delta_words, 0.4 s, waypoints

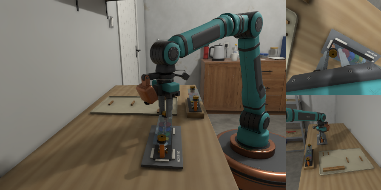R 75 277 713, 0 100 0, 52 0 -85, 32. Camera 1160, -1 27 96, 100 5 0

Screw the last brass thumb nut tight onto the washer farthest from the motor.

R left 1 down 1 away 1 ccw 2 close 32
